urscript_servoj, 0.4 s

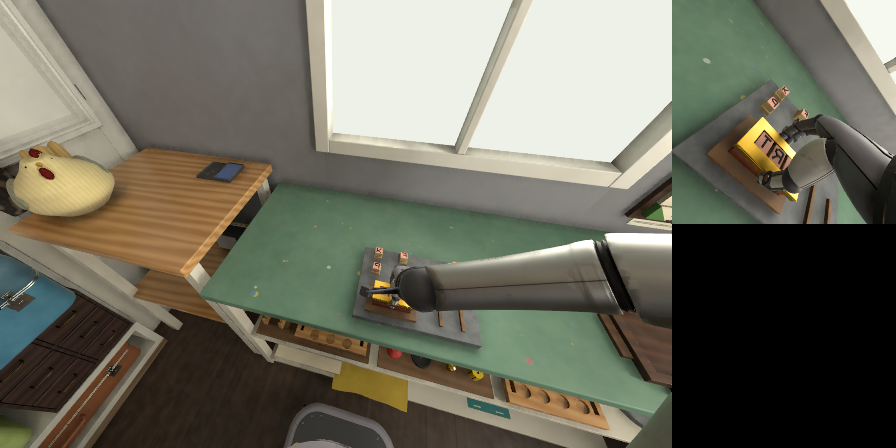R joints 140 26 34 134 -116 -45 114, 413 -54 66, -8 4 -100, 100 -3 -8, 46, tips 13 9 105, 20 68 105, 6 68 105, -9 36 47. Torso joints 700. Base. Camera 129 18 574, 67 17 -72, 25 -97 0
servoj([2.4419, 0.4483, 0.5946, 2.3427, -2.0227, -0.7778, 1.9920])
rq_move(108)
set_thumb([0.013, 0.009, 0.105])
set_index([0.020, 0.068, 0.105])
set_middle([0.006, 0.068, 0.105])
set_ring([-0.009, 0.036, 0.047])
set_torso([0.700])
set_base([0.000, 0.000, 0.0000])

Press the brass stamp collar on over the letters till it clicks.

servoj([2.4334, 0.4761, 0.5807, 2.3421, -2.0474, -0.7517, 1.9856])
rq_move(155)
set_thumb([0.015, 0.032, 0.101])
set_index([0.019, 0.057, 0.104])
set_middle([0.006, 0.056, 0.102])
